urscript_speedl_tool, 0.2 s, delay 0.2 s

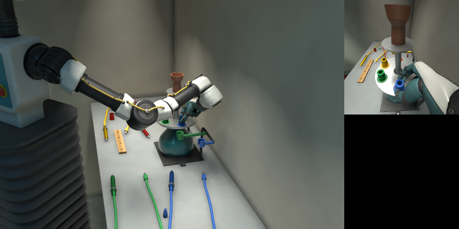R 54 697 1376, -54 84 5, 9 -1 100, 27, tips 16 26 124, 24 68 126, 7 68 125, -10 40 66, -21 39 59. Base. Camera 922, 0 44 90, 100 -1 0

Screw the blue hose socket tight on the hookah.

speedl(in_tool([0.001, 0.001, 0.001, 0.11, 0.01, -0.16]), a=5)
rq_move(183)
set_thumb([0.000, 0.000, 0.000])
set_index([0.000, 0.000, 0.000])
set_middle([0.000, 0.000, 0.000])
set_ring([0.000, 0.000, 0.000])
set_little([0.000, 0.000, 0.000])
set_base([0.000, 0.000, 0.00])
